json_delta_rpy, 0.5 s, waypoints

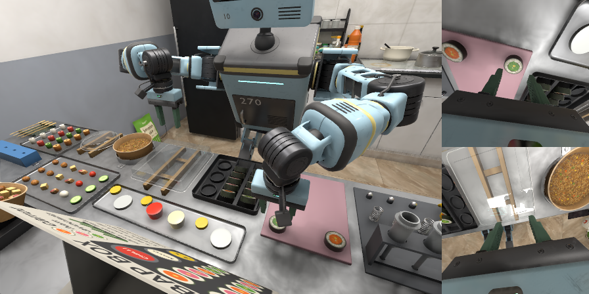R 412 -261 953, 1 0 -100, 0 -100 0, 56. L 589 159 861, -22 -1 -98, 1 -100 0, 53. Base. Camera 948 187 1273, -76 -36 -54, -40 92 -5

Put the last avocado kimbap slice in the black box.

{"right": {"position": {"x": -0.2, "y": -0.1, "z": 0.0}, "rotation": {"roll": 0.1, "pitch": 0.0, "yaw": 0.0}}, "left": {"position": {"x": 12.2, "y": 7.4, "z": -3.2}, "rotation": {"roll": 0.5, "pitch": 2.4, "yaw": -0.1}}, "base": {"forward": -0.1, "left": 0.1, "turn_left": 0.0}}
